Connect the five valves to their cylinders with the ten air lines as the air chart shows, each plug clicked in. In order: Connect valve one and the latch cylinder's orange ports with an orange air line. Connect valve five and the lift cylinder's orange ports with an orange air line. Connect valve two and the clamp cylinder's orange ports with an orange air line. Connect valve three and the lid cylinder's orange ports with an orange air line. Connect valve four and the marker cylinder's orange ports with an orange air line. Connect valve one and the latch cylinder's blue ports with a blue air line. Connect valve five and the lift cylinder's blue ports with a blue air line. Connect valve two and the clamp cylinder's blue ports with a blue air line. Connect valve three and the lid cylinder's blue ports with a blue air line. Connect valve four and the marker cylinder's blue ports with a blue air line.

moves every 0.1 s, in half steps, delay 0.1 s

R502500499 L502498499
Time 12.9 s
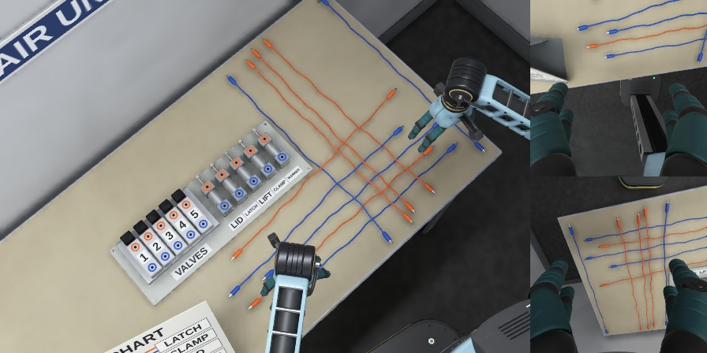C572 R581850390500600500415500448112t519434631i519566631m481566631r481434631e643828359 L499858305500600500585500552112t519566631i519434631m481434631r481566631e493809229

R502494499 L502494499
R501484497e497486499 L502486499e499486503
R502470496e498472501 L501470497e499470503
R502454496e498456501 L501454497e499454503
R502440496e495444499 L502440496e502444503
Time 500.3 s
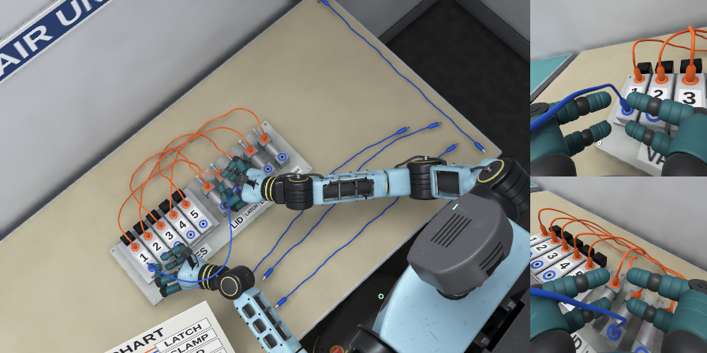C572 R454895375413542527522484596015t519484609i519515609m481516609r481484609e577878370 L415904324409534525538538584014t519515609i519485609m481485609r481515609e510886249

R486462480540478493500 L502488499392542530500
R487468482538480494500 L502490499410534524500
R490472483534480494500 L502490499432526518500
R492478486528484496500 L502492499458516511500
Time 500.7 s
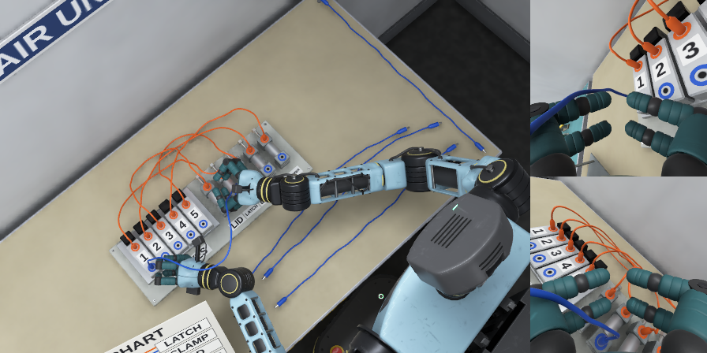C572 R451888371411539525507459591015t519484609i519515609m481516609r481484609e574874374 L415903324409534525540587528014t519515609i519485609m481485609r481515609e500881242

R496484489519488496500 L502494499478508506500
R499490494511494498500
hold
hold
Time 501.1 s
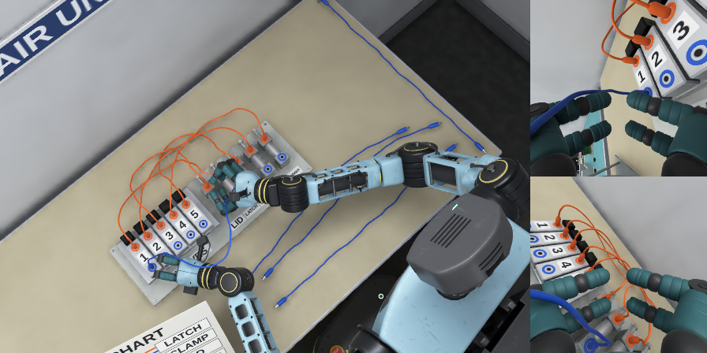C572 R449885369411538523500448585015t519484609i519515609m481516609r481484609e572872376 L415902324409534525537592508014t519515609i519485609m481485609r481515609e497880241

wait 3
L503498501
hold
hold
R501492497504498500500
R494484494509494499500
R485470490518490499500
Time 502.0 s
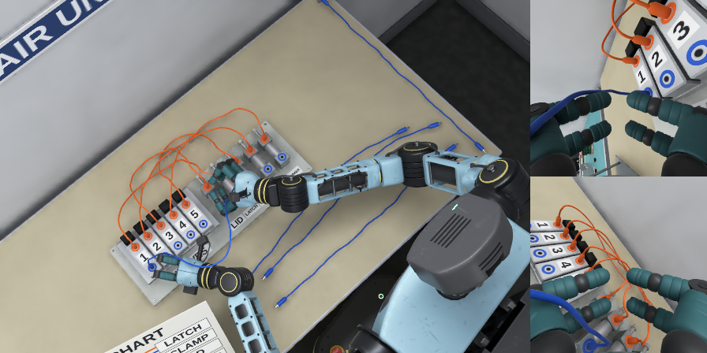C572 R449885369410538523499447585015t519484609i519515609m481516609r481484609e572872376 L415902324409534525537592508014t519515609i519485609m481485609r481515609e497880241

R476456486526484497500e470466520
R467446482533480497500e460454523
R461442483537476497500
R451444491538474499500
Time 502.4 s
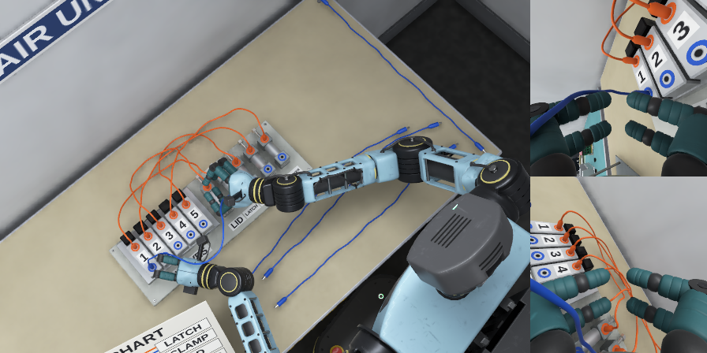C572 R445879367409536521493436577015t519484609i519515609m481516609r481484609e568867378 L415902324409534525537593508014t519515609i519485609m481485609r481515609e497880241

R444450502537472500500
R438458517533474502500
R436468532529476502500
R441482550527482503500
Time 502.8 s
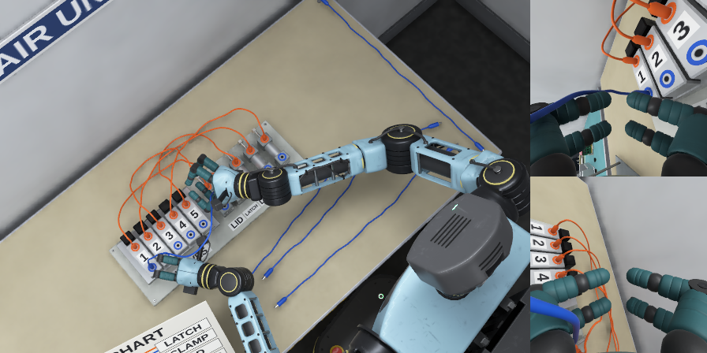C572 R436871367407533515482422560015t519484609i519515609m481516609r481484609e560858381 L415902324409534525537592508014t519515609i519485609m481485609r481515609e497880241

R447496560526486501500
R456512567522490499500
R460526567520492498500
R470536564516494495500
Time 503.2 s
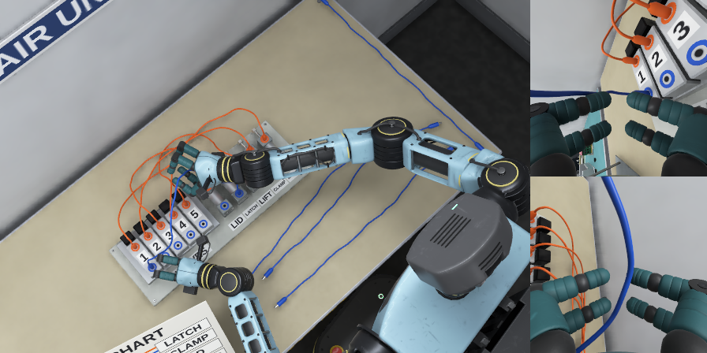C572 R426869375405531511477414546015t519484609i519515609m481516609r481484609e554849381 L415902324409534525537592508014t519515609i519485609m481485609r481515609e497880241

R479540556511496496500
R490534543
R499526531503500498500
hold
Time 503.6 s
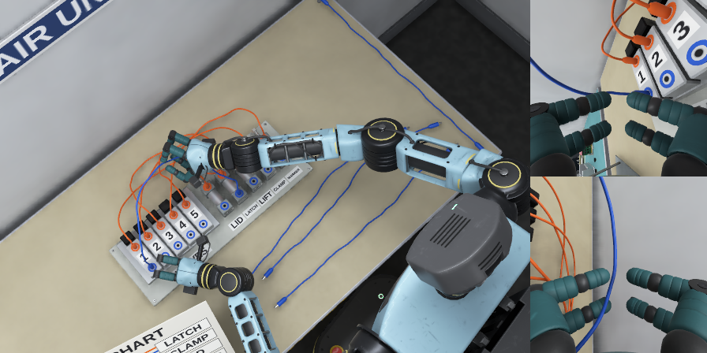C572 R421876385406532510474411538015t519484609i519515609m481516609r481484609e548844377 L415902324409534525537592508014t519515609i519485609m481485609r481515609e497880241

hold
hold
hold
hold
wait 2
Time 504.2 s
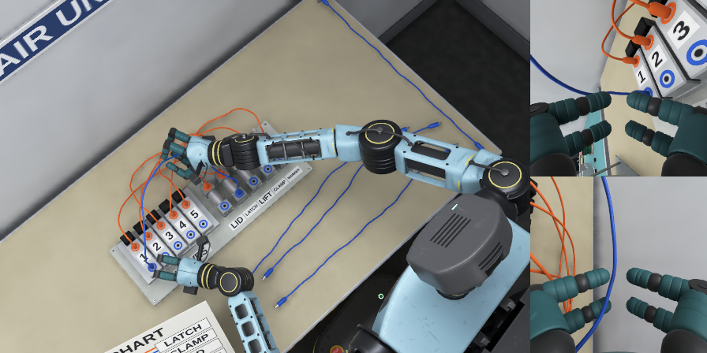C572 R420878387406532511474411538015t519484609i519515609m481516609r481484609e547843376 L415902324409534525537592508014t519515609i519485609m481485609r481515609e497880241

R508498498
hold
hold
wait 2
R504500500502500499500t500490502i500511502m500510502r500490502
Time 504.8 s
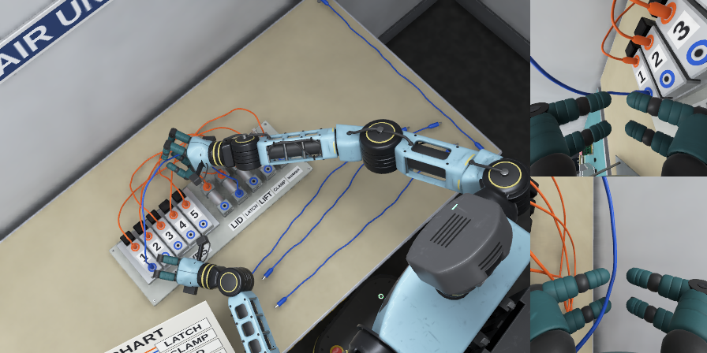C572 R421878386406532511474411538015t519484609i519515609m481516609r481484609e548844376 L415902324409534525537592508014t519515609i519485609m481485609r481515609e497880241

R504500500502498496500t500486505i500515505m500514505r500486505
R506500499503498494500m500513505r500487505
R508500498506498490500
R510502497506498487500e492468507 L503498501
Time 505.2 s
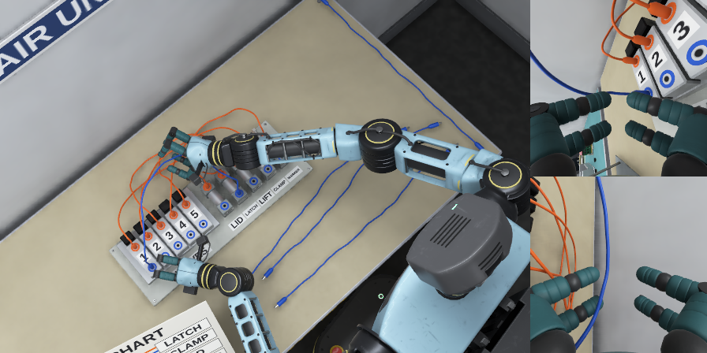C572 R421878387406533511473411537035t519474612i519525612m481525612r481475612e547842376 L415902324409534525537592508014t519515609i519485609m481485609r481515609e497880241

R511502496507496484500
R512502497506496483500
R515502498506496483500
R517502497505496481500
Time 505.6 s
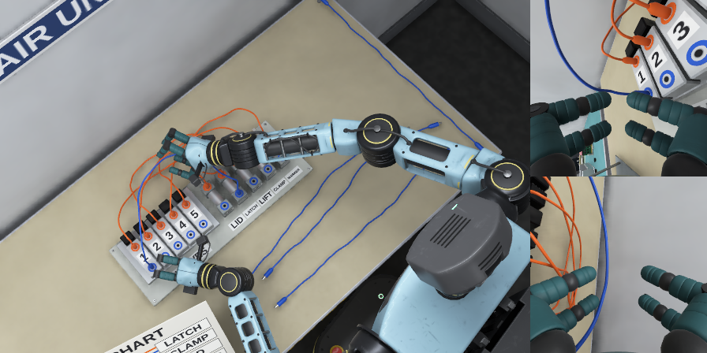C572 R421879386409541510465412533043t519470614i519530614m481530614r481470614e546837377 L415902324409534525537592508014t519515609i519485609m481485609r481515609e497880241

R519502496505498481500
R520500495505498481500
R522498494503498482500
R527498494502496480500
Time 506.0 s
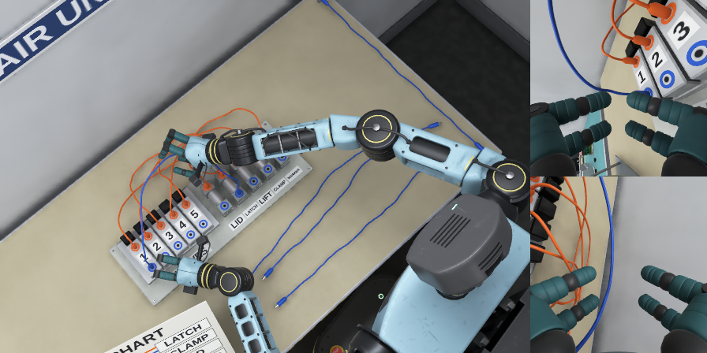C572 R423880386413548510456415530043t519470614i519530614m481530614r481470614e545833378 L415902324409534525537593508014t519515609i519485609m481485609r481515609e497880241

R531496494501496481500
R535496493500498479500
R538494494500498479500
R543492494498498480500e512474525
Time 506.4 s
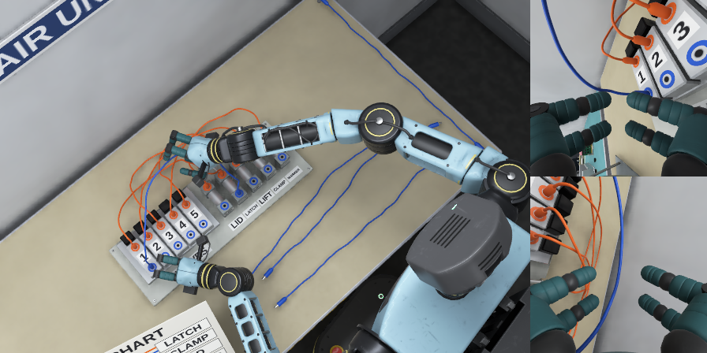C572 R427880385419558510446421528043t519470614i519530614m481530614r481470614e547830381 L415902324409534525537592508014t519515609i519485609m481485609r481515609e497880241

R546490492498500480500e515470526
R553488492496502481500
R558486492495504482500
R562484492493506483500
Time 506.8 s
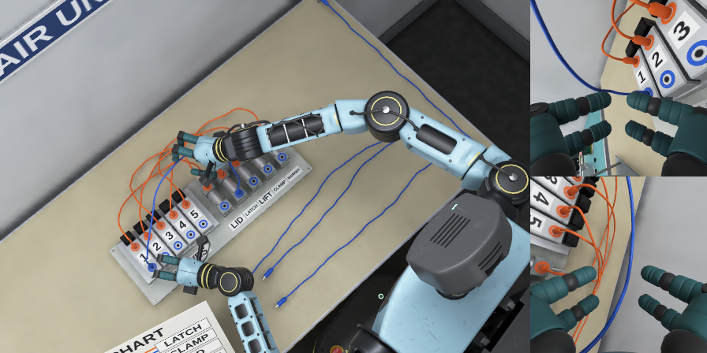C572 R434879384426567509438427528043t519470614i519530614m481530614r481470614e550825386 L415902324409534525537593508014t519515609i519485609m481485609r481515609e497880241

R564482491493508483500
R562484492492510486500
R558484492493510488500
R545488495495508491500
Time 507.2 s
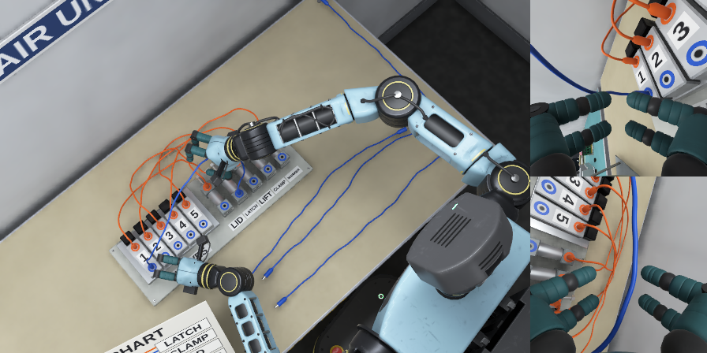C572 R444876383433573509433434534043t519470614i519530614m481530614r481470614e555821393 L415902324409534525537593508014t519515609i519485609m481485609r481515609e497880241

R532490495496506493500
hold
hold
hold
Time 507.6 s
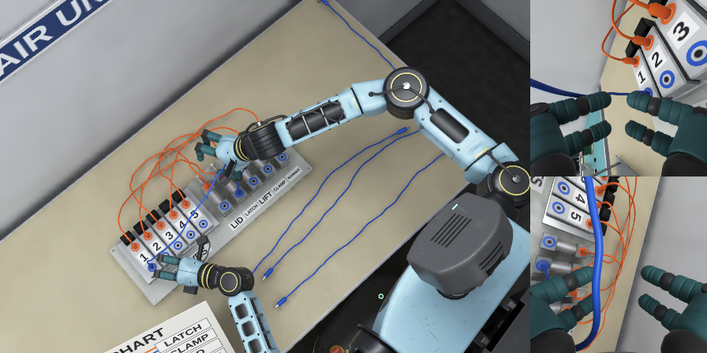C572 R450875382436576510432438538043t519470614i519530614m481530614r481470614e558819396 L415902324409534525537593508014t519515609i519485609m481485609r481515609e497880241

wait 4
R503500501
hold
hold
hold
R499496498501500502500t500492506i500509507m500509507r500492507
R493496500500500504500t500484516i500519517m500519517r500481517
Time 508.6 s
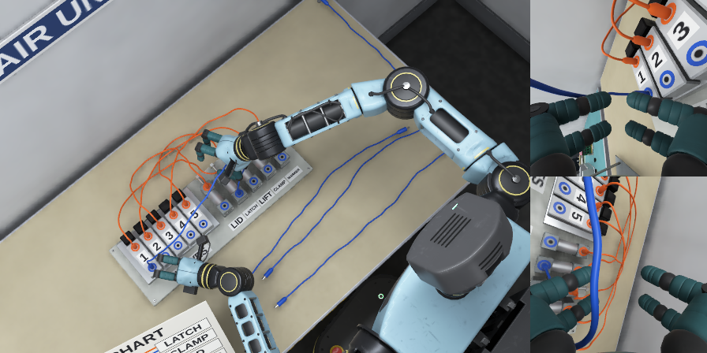C572 R450875382437577510431438538044t519470614i519530614m481530614r481470615e558819395 L415902324409534525537593508014t519515609i519485609m481485609r481515609e497880241

R484492500502500508500t500469516i500531516m500531516r500469516
R478490501504500511500t500476510i500523510m500523510r500477510e490502490
R470488504506500515500i500516502m500516502r500484502e486502487
R465486504506502519500t500494500i500507500m500507500r500493500e485502486
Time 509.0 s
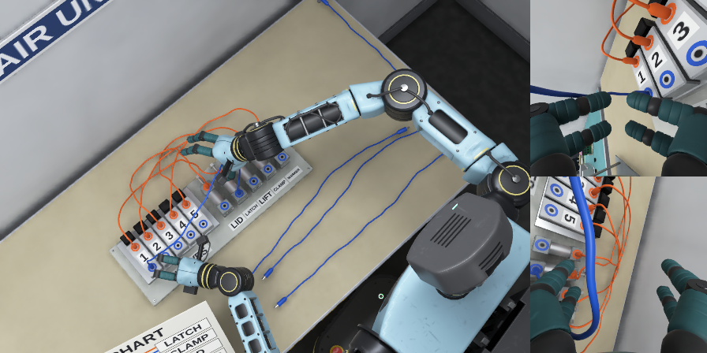C572 R447874382433574511434435537103t519440631i519559631m481559631r481441631e557819395 L415902324409534525537593508014t519515609i519485609m481485609r481515609e497880241

R464488505506502519500
R464488505507502521500
R463488508509502520500
R462488506509502520500
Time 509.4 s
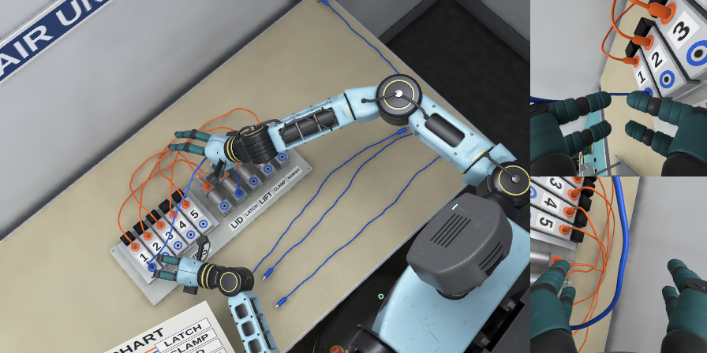C572 R441872383427567514441428536112t519436631i519564631m481564631r481436631e554820392 L415902324409534525537592508014t519515609i519485609m481485609r481515609e497880241

R463490508508502518500
R466492508506504519500
R467494510508506518500
R469494511508508518500
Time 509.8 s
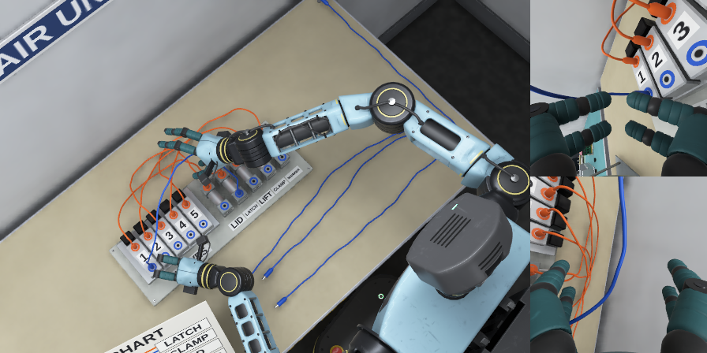C572 R433871385420557518450420533112t519436631i519564631m481564631r481436631e552822389 L415902324409534525537592508014t519515609i519485609m481485609r481515609e497880241

R470494512508508518500
R470494512508508518500
R470494512508508518500
R470496512507510517500
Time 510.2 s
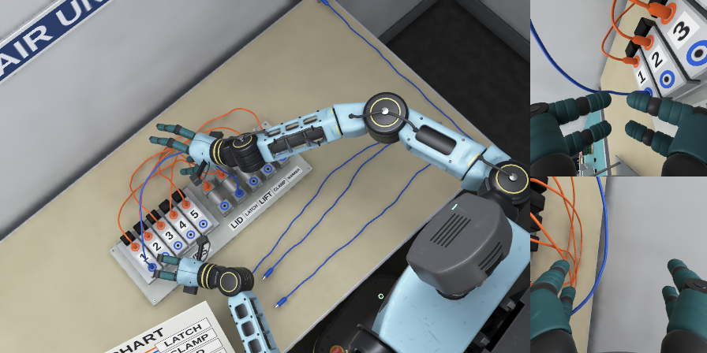C572 R427870387416548524459414531112t519436631i519564631m481564631r481436631e549826385 L415902324409534525537592508014t519515609i519485609m481485609r481515609e497880241

R471500514507510517500
R474504515506510515500
R480508514504508511500
R487508510502506508500
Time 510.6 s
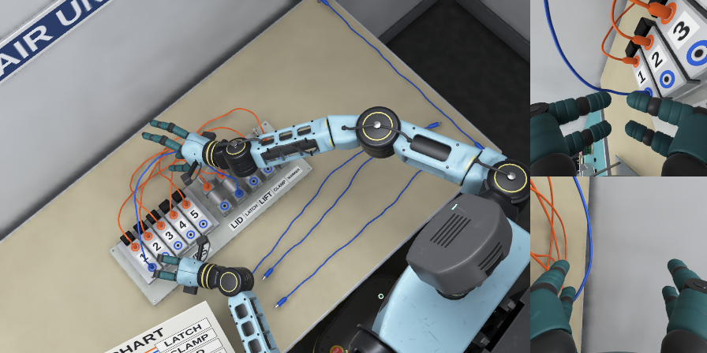C572 R422870390414540530469410529112t519436631i519564631m481564631r481436631e545830379 L415902324409534525537592508014t519515609i519485609m481485609r481515609e497880241

hold
hold
hold
hold
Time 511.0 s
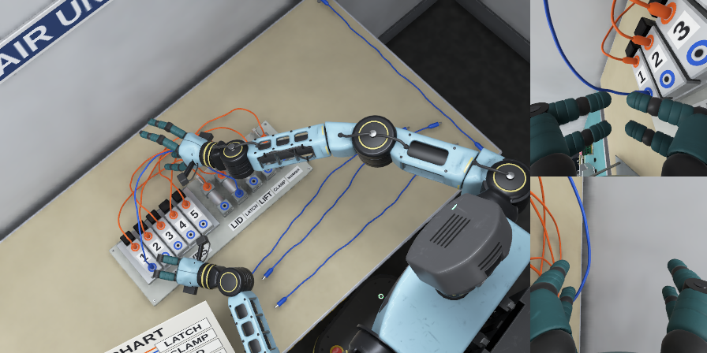C572 R420871391413538532471409530112t519436631i519564631m481564631r481436631e543832374 L415902324409534525537592508014t519515609i519485609m481485609r481515609e497880241

R509498495
R514496488501500497500
R525496476499500494500e509484525
R537494465497500490500
R552494454495500487500
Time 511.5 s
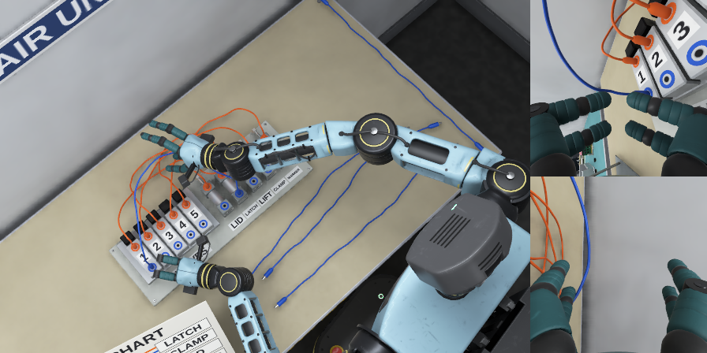C572 R421871389414539532470409529112t519436631i519564631m481564631r481436631e544831376 L415902324409534525537592508014t519515609i519485609m481485609r481515609e497880241

R561492449494502485500
R568492449493502483500
R572492452491502484500e525474539
R571492459491502484500
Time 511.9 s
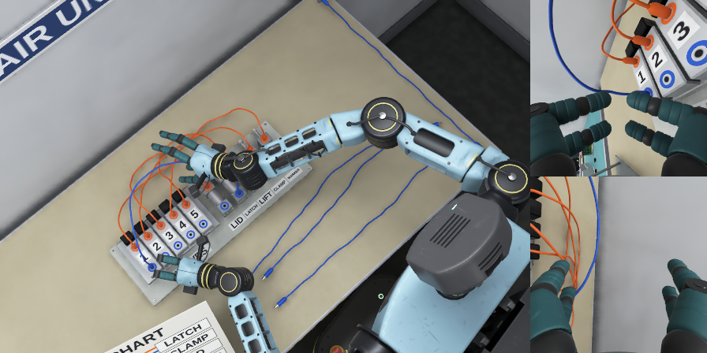C572 R430870381417546532464412532112t519436631i519564631m481564631r481436631e548828384 L415902324409534525537593508014t519515609i519485609m481485609r481515609e497880241

R566492467490502487500
R552494475491502489500
R537496484
R523498492497500495500
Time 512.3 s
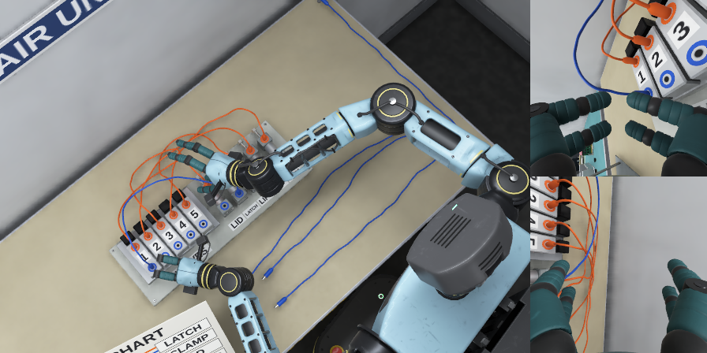C572 R440869375421553530458417537112t519436631i519564631m481564631r481436631e552824390 L415902324409534525537593508014t519515609i519485609m481485609r481515609e497880241

R511498496498500497500
hold
hold
hold
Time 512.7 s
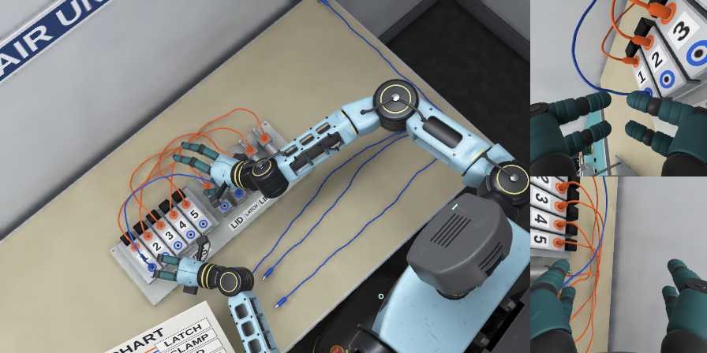C572 R443869374422555529456419538112t519436631i519564631m481564631r481436631e553824391 L415902324409534525537593508014t519515609i519485609m481485609r481515609e497880241

hold
hold
Re499518498
R503498498e506552499
Re513586495
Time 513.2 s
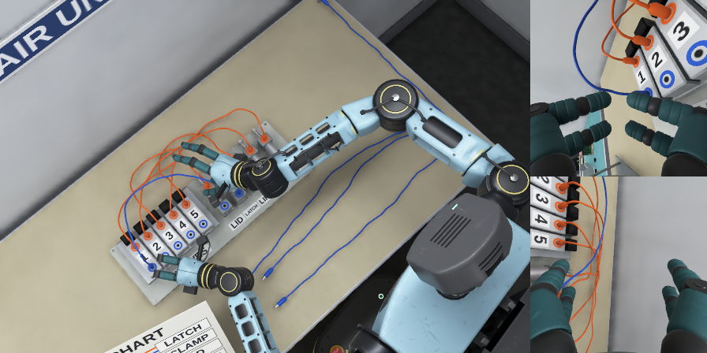C572 R443869374422556529456419539112t519436631i519564631m481564631r481436631e553824391 L415902324409534525537592508014t519515609i519485609m481485609r481515609e497880241

R503500501e513606483
Re514612471
Re513612458
Re511608447
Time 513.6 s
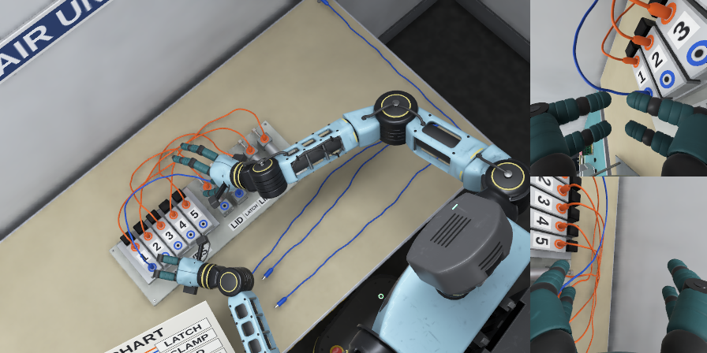C572 R443868373422556529456419539112t519436631i519564631m481564631r481436631e555838389 L415902324409534525537592508014t519515609i519485609m481485609r481515609e497880241

Re509600435
Re506594423
R505502504e504574426
Re502546448
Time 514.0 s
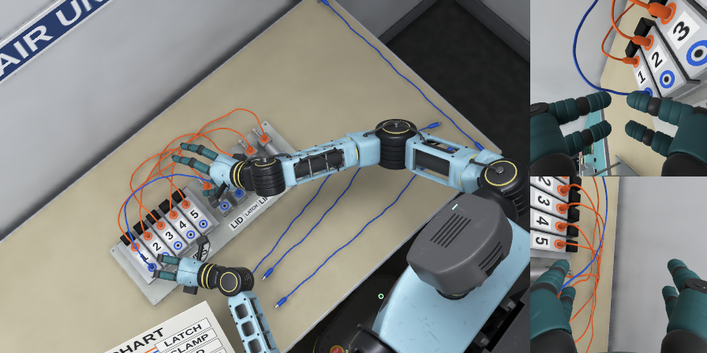C572 R442868373422556528456419539112t519436631i519564631m481564631r481436631e557855380 L415902324409534525537592508014t519515609i519485609m481485609r481515609e497880241

hold
hold
hold
hold
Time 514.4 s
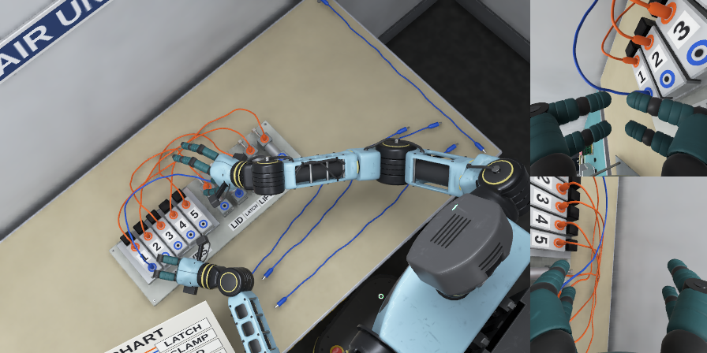C572 R443869374422556529456419539112t519436631i519564631m481564631r481436631e557861373 L415902324409534525537592508014t519515609i519485609m481485609r481515609e497880241

R506498499t500505500i500495500m500495500r500504500 L511500503504502500500r500499499
R511496498499502498500t500512500i500488500m500488500r500512500 L525502507510506501500m500501500
R518496499496504498500t500512500i500488500m500488500 L547504514522512499500
R528496500494506494500t500511500i500489500m500489500r500511500 L571508524533516497500
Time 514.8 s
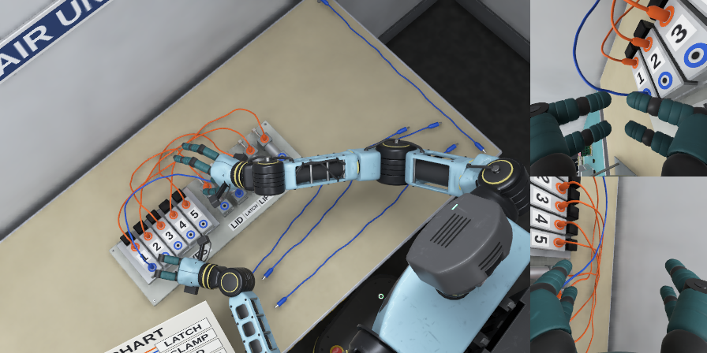C572 R443869374423556529456419539102t519441631i519559631m481559631r481440632e557861373 L416902325410534526537592509014t519515609i519485609m481485609r481514609e497880240

R541498504493508492500t500511497i500489498m500489498r500510499 L596508530543522494500e554514466
R554498506491508489500t500511492i500489493m500489493r500511495 L615510535550528490500e565514460
R567502512489510488500t500514486i500487488m500487488r500511490 L628508535552534486500
R578506515488512486500t500515484i500483483m500483483r500517483 L635506533550540483500
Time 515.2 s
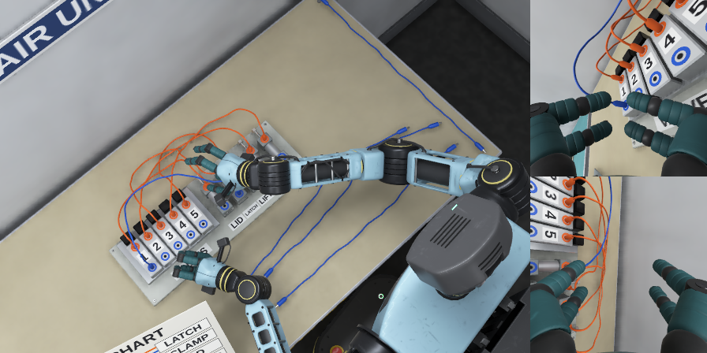C572 R449869374426560530455422543072t519457628i519545629m481545629r481454630e559862374 L429904329414529543542587524014t519515609i519485609m481485609r481514609e505882235

R591510522487514485500t500513487i500486485m500486485r500515484 L638506527545544479500
R601514527486514483500t500509491i500490489m500490489r500511488 L636506521537550476500
R613518532485516481500t500508495i500492493m500492493r500508492 L633508511529556479500
R622522536484516479500t500509498i500492497m500492497r500508496 L627510503520560482500
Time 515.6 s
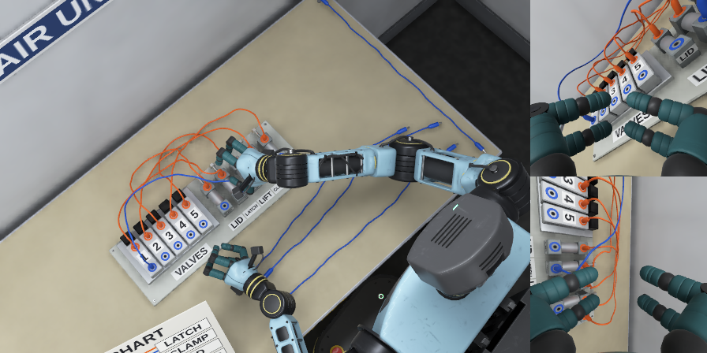C572 R462870377433568530452429552038t519474611i519528613m481528612r481472614e566867377 L451905335430524568558574534014t519515609i519485609m481485609r481514609e514881225

R627526540484518479500t500510499i500490498m500490498r500509497 L614512494511564487500
R630528541484518479500t500505500i500494499m500494499r500509499 L603512487505568493500
R629530544484516479500t500504500i500495500m500495500e581520525 L592508484500568500500
R626530543484516479500t500501500i500499500m500499500r500501500e585514523 L587502482499568505500
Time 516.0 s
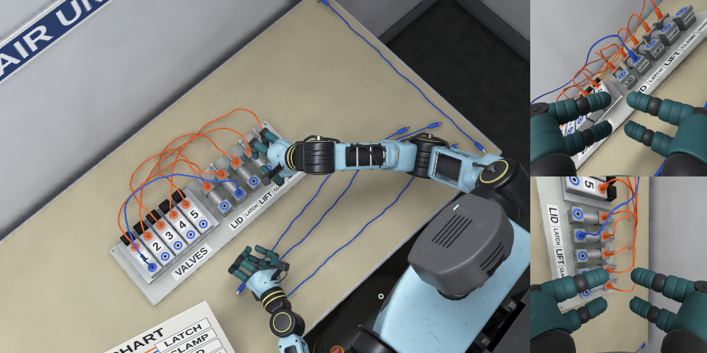C572 R482874383443577529451440563018t519484609i519518609m481519609r481481609e578872380 L471906335459522589573566517014t519515609i519485609m481485609r481514609e514875215

R624532544485516481500t500503499i500496498m500496498r500503498e587512519 L582494485497568511500t500499500
R623532542485516481500t500501500i500499500m500499500r500501500 L578490487498568513500
R623534542485516481500t500502499i500496498m500496498r500504498 L576486491496568514500e424460493
R622534543485516481500t500499501i500499501m500499501r500501501 L575484494495568515500
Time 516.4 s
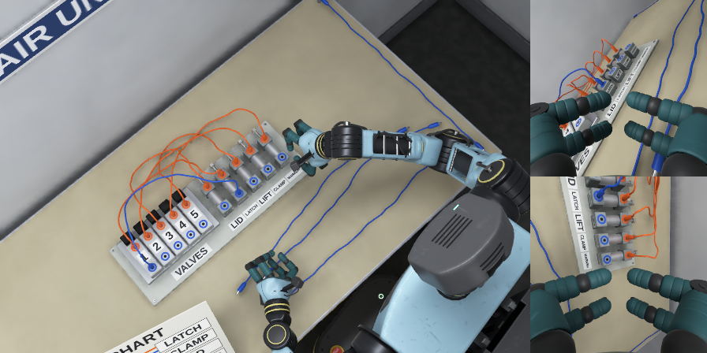C572 R503880390453584526451451572013t519486609i519515608m481516608r481484608e593874384 L486906333494522597571569489013t519514609i519485609m481485609r481514609e508869210

R622536543485514481500 L572484498491568517500
R623540545486514480500 L571486499488566519500
R625542546486514480500 L568492498482562522500
R628544546485516481500 L563500496476558526500
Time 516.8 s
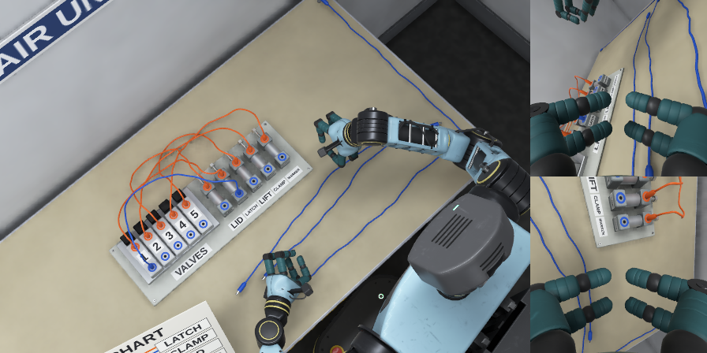C572 R523886397463591521453462579013t519485609i519515609m481515609r481485609e609875384 L499904333527527592556574462013t519514609i519485609m481485609r481514609e494862211

R634546548484516479500 L546510492469552530500
R636550549484518479500 L528518489462544534500
R637554550484518479500 L504530486455530538500
R636558551484518479500 L482536485449518541500
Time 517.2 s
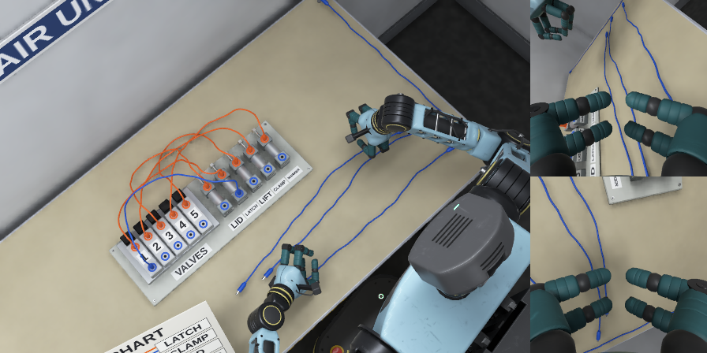C572 R544893405474595516457474586013t519485610i519515609m481515609r481485609e626872381 L508905332547545576530572438013t519514609i519485609m481486609r481514609e483857217

R632560549484516479500 L459542489447504540500
R625562548484516479500 L445542492446492538500
R613562544486514480500 L437542499446480534500
R600560537487514482500 L437540504448470530500
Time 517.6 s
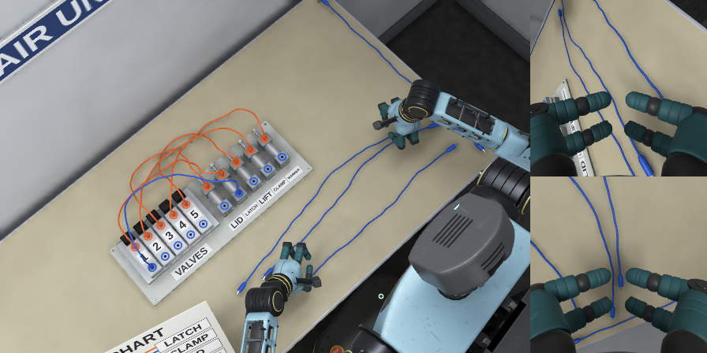C572 R565903412486599508463487592013t519485610i519515609m481515609r481485609e639869375 L503912329539573555511556418013t519514609i519485609m481486609r481514609e477856224

R585556532489512485500 L441536506450462526500
R572554525490510487500 L448532507453456522500
R558550520494508490500 L457528506454452517500
R546546515496506493500 L468524505457448513500
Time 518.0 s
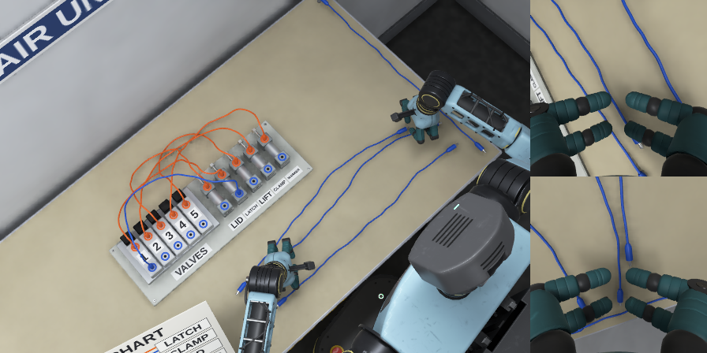C572 R580913418494600501468497595013t519485610i519515609m481515609r481485609e644867372 L493919330518591537521533408013t519514609i519485609m481486609r481514609e476860233

R535544512 L477518500459446510500
R528540509 L485516495460446507500
R519536505 L492512491464450505500
R513530502 L498510489469456502500
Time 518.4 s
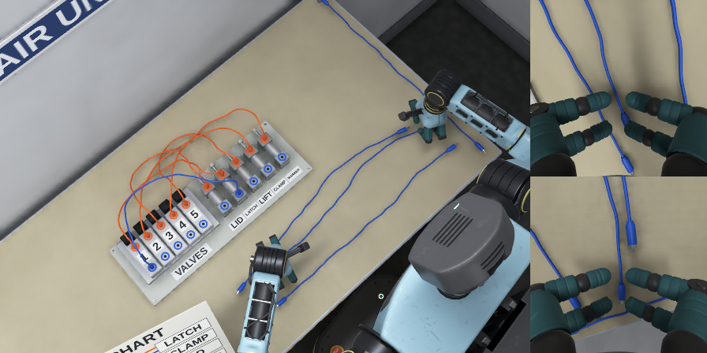C572 R587921421497600499471500596013t519485610i519515609m481515609r481485609e646867370 L488923330505598517547513413013t519514609i519485609m481486609r481514609e476865244

R506522499 L503506489476468502500
R503514498 L502502492484478500500
R501506497 L503500494491488501500
hold
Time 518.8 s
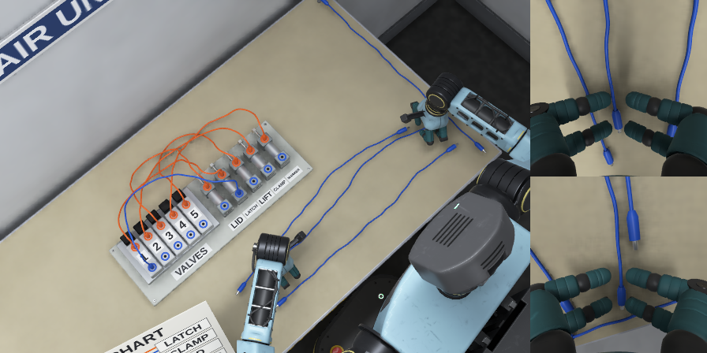C572 R588925421497600499471500596013t519485610i519515609m481515609r481485609e646867369 L488924328501600503564501423013t519514609i519485609m481486609r481514609e478867250

hold
L501500497
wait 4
R498498497 L498500497
hold
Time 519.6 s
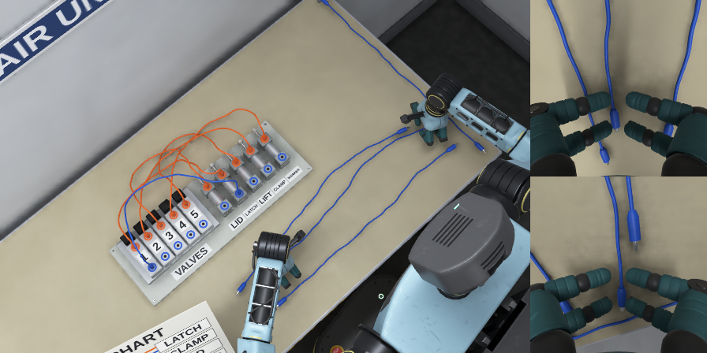C572 R588925421497600499471500596013t519485610i519515609m481515609r481485609e646867369 L488925328501600501566500425013t519514609i519485609m481486609r481514609e478867251

hold
L500500496
hold
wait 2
R502502499499498498500 L498504501500492500500
